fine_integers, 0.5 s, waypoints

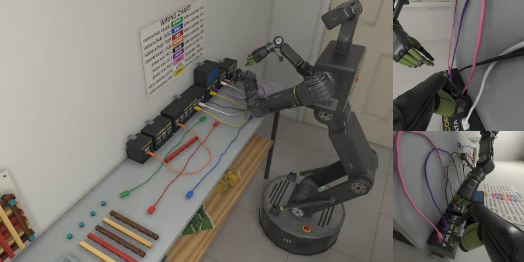R 576 -293 949, 79 4 -61, -4 100 2, 10, tips 15 29 124, 15 64 125, 6 44 74, -10 40 66, -21 39 60. L 614 -139 884, 83 0 -56, 0 100 0, 0, tips 15 -37 124, 17 -54 126, 6 -44 69, -9 -40 61, -21 -39 55. Base. Camera -129 1506 1911, 41 -67 -62, -86 -51 -1
57602,-29316,94926,-367,22268,390,968,1535,2922,12439,1543,6408,12516,630,4371,7446,-990,3988,6608,-2140,3860,5983,61426,-13926,88369,6,21606,-26,0,1525,-3720,12432,1684,-5408,12585,614,-4393,6857,-942,-3981,6053,-2103,-3919,5460,0,0,0

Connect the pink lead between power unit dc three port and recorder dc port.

57604,-29303,94925,-367,22269,388,915,1544,2901,12431,1512,6468,12506,648,4308,7401,-1000,4014,6558,-2117,3857,5991,61782,-13845,88882,14,21605,-17,42,1625,-5021,12031,1885,-4108,12085,615,-4399,6368,-1040,-4085,5729,-2119,-4067,5152,6,1,-1
